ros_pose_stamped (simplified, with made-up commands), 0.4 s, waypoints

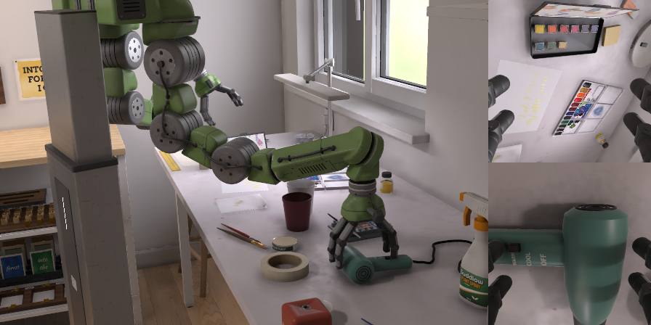R 340 -572 48, 2 0 -100, -96 27 -2, 116, tips 19 -66 146, 18 65 147, -18 66 147, -18 -66 146. L 516 380 209, 43 -27 -86, 89 -4 45, 109, tips 19 63 147, 18 -62 147, -18 -63 146, -18 63 147. Base. Camera -527 -1574 649, 48 84 -27, 86 -51 -5
right_pose: {position: {x: 0.3403, y: -0.5722, z: 0.0481}, orientation: {x: -0.606, y: 0.795, z: -0.006, w: 0.006}}
right_gripper: {position: 0.1157}
right_thumb: {thumb_x: 0.0190, thumb_y: -0.0664, thumb_z: 0.1464}
right_index: {index_x: 0.0184, index_y: 0.0653, index_z: 0.1470}
right_middle: {middle_x: -0.0184, middle_y: 0.0662, middle_z: 0.1465}
right_ring: {ring_x: -0.0184, ring_y: -0.0664, ring_z: 0.1465}
left_pose: {position: {x: 0.5162, y: 0.3803, z: 0.2090}, orientation: {x: 0.716, y: 0.647, z: 0.069, w: 0.253}}
left_gripper: {position: 0.1089}
left_thumb: {thumb_x: 0.0187, thumb_y: 0.0625, thumb_z: 0.1465}
left_index: {index_x: 0.0184, index_y: -0.0623, index_z: 0.1467}
left_middle: {middle_x: -0.0184, middle_y: -0.0627, middle_z: 0.1465}
left_ring: {ring_x: -0.0184, ring_y: 0.0628, ring_z: 0.1470}
base: {forward: 0.0000, left: 0.0000, turn_left: 0.000}

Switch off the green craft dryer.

right_pose: {position: {x: 0.3397, y: -0.5716, z: 0.0465}, orientation: {x: -0.607, y: 0.795, z: -0.003, w: 0.005}}
right_gripper: {position: 0.1149}
right_thumb: {thumb_x: 0.0187, thumb_y: -0.0649, thumb_z: 0.1464}
right_index: {index_x: 0.0184, index_y: 0.0650, index_z: 0.1468}
right_ring: {ring_x: -0.0184, ring_y: -0.0663, ring_z: 0.1466}
left_pose: {position: {x: 0.5163, y: 0.3800, z: 0.2091}, orientation: {x: 0.716, y: 0.647, z: 0.069, w: 0.253}}
left_gripper: {position: 0.1090}
left_thumb: {thumb_x: 0.0186, thumb_y: 0.0627, thumb_z: 0.1465}
left_index: {index_x: 0.0184, index_y: -0.0627, index_z: 0.1467}
left_middle: {middle_x: -0.0184, middle_y: -0.0626, middle_z: 0.1462}
left_ring: {ring_x: -0.0184, ring_y: 0.0631, ring_z: 0.1469}
base: {forward: -0.0002, left: -0.0002, turn_left: 0.000}
